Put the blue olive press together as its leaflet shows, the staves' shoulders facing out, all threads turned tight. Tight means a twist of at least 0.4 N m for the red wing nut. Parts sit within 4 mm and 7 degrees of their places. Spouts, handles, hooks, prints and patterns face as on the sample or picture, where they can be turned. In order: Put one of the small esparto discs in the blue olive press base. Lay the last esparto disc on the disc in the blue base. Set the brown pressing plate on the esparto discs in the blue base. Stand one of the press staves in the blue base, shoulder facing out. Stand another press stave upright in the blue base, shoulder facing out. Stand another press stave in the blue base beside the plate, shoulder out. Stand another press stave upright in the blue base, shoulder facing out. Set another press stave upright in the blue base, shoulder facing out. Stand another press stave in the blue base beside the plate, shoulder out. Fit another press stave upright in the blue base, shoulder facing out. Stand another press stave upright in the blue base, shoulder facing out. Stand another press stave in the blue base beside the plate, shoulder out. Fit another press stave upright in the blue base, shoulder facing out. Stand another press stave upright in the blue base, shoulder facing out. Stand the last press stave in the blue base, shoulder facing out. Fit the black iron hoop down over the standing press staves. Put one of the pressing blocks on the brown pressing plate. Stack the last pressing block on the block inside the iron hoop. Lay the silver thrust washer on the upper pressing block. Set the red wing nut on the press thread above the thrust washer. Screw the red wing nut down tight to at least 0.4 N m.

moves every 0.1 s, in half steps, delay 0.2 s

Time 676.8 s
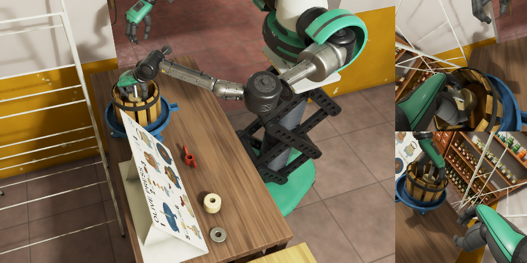C547 R456693549500600500423500436026t515526624i524567625m506567625r490540566l479539560e520668633 L457709487503600503586499449048t515485624i523422625m506422625r490457556l478458551e555664442

Lt500501500i500499500m500499500
Lt500501500i500498500m500498500
Lt500501500i500497500m500497500
L502498499t500502500i500497500m500497500
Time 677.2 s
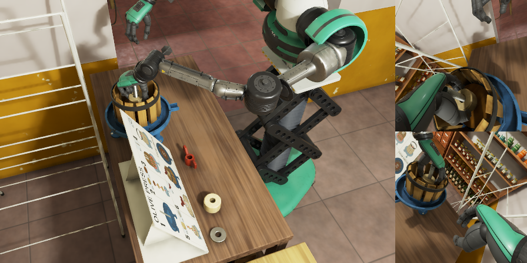C547 R456693549500600500423500436026t515526624i524567625m506567625r490540566l479539560e520668633 L457709487503600503586499449052t515487624i524420625m506420625r490457556l478458551e555664442

L502490499t500504500i500495500m500495500r500501504l501502503
L500476500r500501503l500501503
L500456500r500502507l500501503
L500438500r500501504l501503504
L500420500l501502504
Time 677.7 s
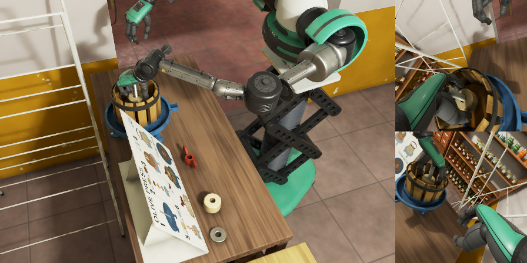C547 R456693549500600500423500436026t515526624i524567625m506567625r490540566l479539560e520668633 L457706487503600503586499449060t515491624i524415625m506416625r490458559l478459553e554662442

L501412502t500502500i500498500m500498500r500500502
L504410498500504500500t500504500i500497500m500496500r500500502e495454503
L508416494500508500500i500497500r500500502l501500502
L516442479498512501500m500498500r500500502
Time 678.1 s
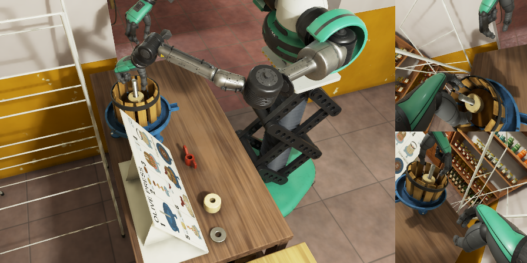C547 R456693549500600500423500436026t515526624i524567625m506567625r490540566l479539560e520668633 L457690487503600503586499449063t515492624i524414625m506414625r490459563l478461557e553655442

L529472463498516501500l500500502
L544508445500518500500
L554534433500522500500
L559548426500524500500
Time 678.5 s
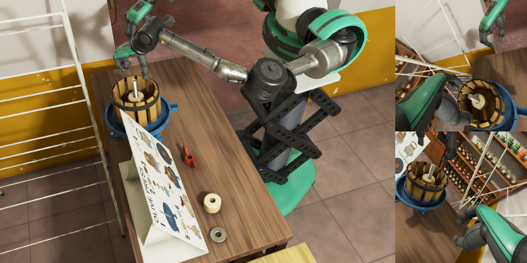C547 R456693549500600500424500436026t515526624i524567625m506567625r490540566l479539560e520668633 L462680481502600501581499441068t515495624i524412625m506412625r490459565l479461559e557653437

L559550426500524500500
L559552426500522500500e557526454
L560552428500522500500
L560552428500524500500
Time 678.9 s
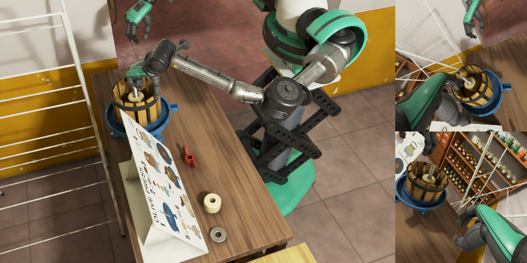C547 R456693549500600500424500436026t515526624i524567625m506567625r490540566l479539560e520668633 L474690466501600501570500428069t515495624i524412625m506412625r490459566l478461560e569660426

L559552426500524500500
L559550426500524500500
L559550426500522500500
L559550426499522498500
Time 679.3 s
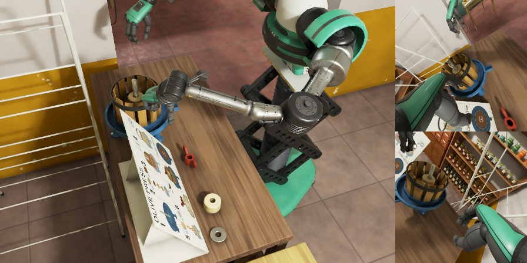C547 R456693549500600500423500436026t515526624i524567625m506567625r490540566l479539560e520668633 L486700451501600501557500418069t515495624i524412625m506412625r490459566l478461560e580665420

L559552426499524498500e538506486
L559552426500524500500
L561552425500524500500
L559550426500522500500
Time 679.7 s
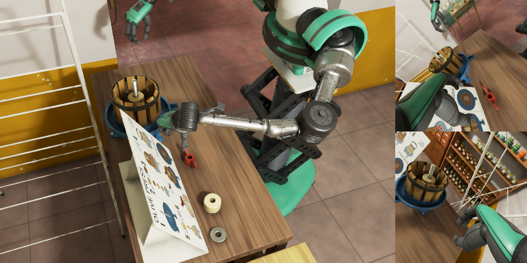C547 R456693549500600500423500436026t515526624i524567625m506567625r490540566l479539560e520668633 L498711435501600501542500409069t515495624i524412625m506412625r490459566l478461560e589668416

L560550428498522501500
L560552428498524501500
L557550427500524500500
L554546433500522500500
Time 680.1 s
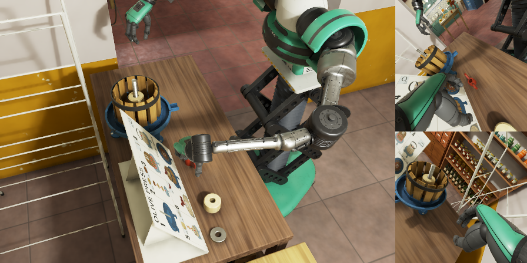C547 R456693549500600500423500436026t515526624i524567625m506567625r490540566l479539560e520668633 L511722420500600500527500404069t515495624i524412625m506412625r490459566l478461560e595670415

L548540443497518499500
L535528458497514499500
L521518474500508500500
L508508489500504500500
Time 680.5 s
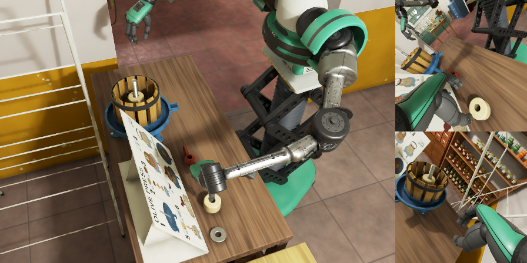C547 R456693549500600500423500436026t515526624i524567625m506567625r490540566l479539560e520668633 L522731407499600500513500401069t515495624i524412625m506412625r490459566l478461560e595672415

hold
L500498500
hold
hold
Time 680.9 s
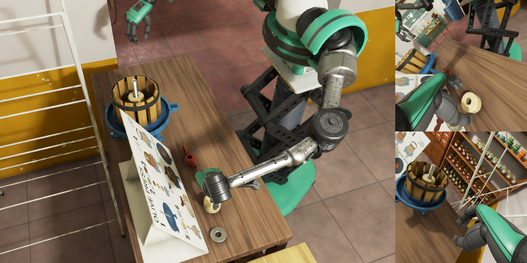C547 R456693549500600500423500436026t515526624i524567625m506567625r490540566l479539560e520668633 L523733404499600500510500400069t515495624i524412625m506412625r490459566l478461560e595672415

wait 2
L500504500
L499512498
L499522498e490500503
L497528499
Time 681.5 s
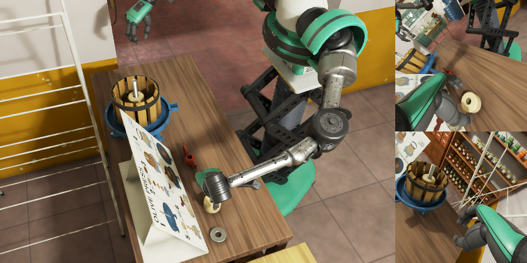C547 R456693549500600500423500436026t515526624i524567625m506567625r490540566l479539560e520668633 L523734404499600500510500401069t515495624i524412625m506412625r490459566l478461560e595673416

L498530501
L501530502
L502520499
L500512500
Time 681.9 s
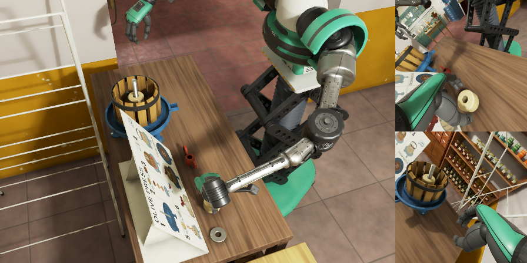C547 R456693549500600500423500436026t515526624i524567625m506567625r490540566l479539560e520668633 L523740404500600500510500401069t515495624i524412625m506412625r490459566l478461560e593674417

hold
hold
Lt500496500i500502500m500503500
Lt500491500i500508500m500508500
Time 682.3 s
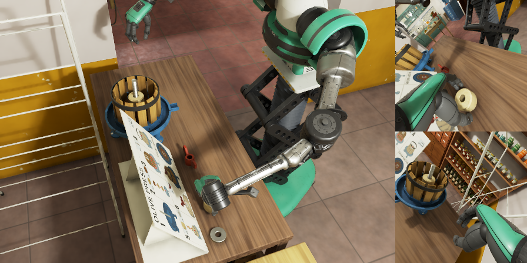C547 R456693549500600500423500436026t515526624i524567625m506567625r490540566l479539560e520668633 L523742404499600500510500401068t515495624i524412625m506412625r490459566l478461560e592675417

Lt500487500i500512500m500512500
Lt500499500i500501500m500501500
Lt500495500i500501500m500502500r500500499l501500499
Lt501491499i500503499m500503499r500500497l501500497
Lt501487499i500506500m500507499
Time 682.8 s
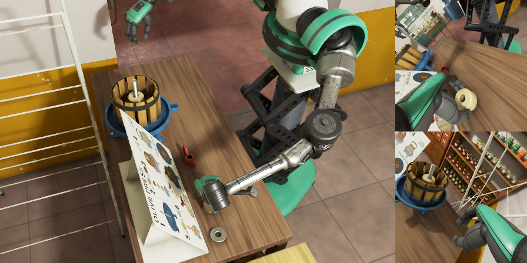C547 R456693549500600500423500436026t515526624i524567625m506567625r490540566l479539560e520668633 L523742404499600500510500401053t515487624i524419626m506419625r490459566l478461560e592675417

Lr500500497l501500497
Lt500489499i499506500m500507499r500500497l501499497
Li499507499
Lr500500497l500500498
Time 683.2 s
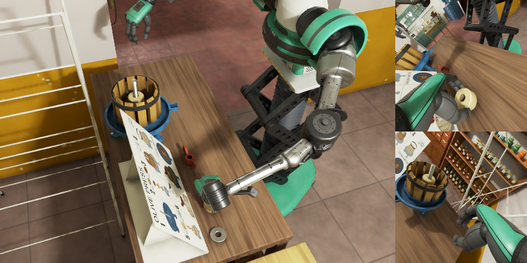C547 R456693549500600500423500436026t515526624i524567625m506567625r490540566l479539560e520668633 L523742404499600500510500401048t515483624i524420626m506420625r490459562l479461556e592675417

L500498500l500500498
L500492500t501488498i499505499r500499497l500500498
L497484504
L489468514500496500500
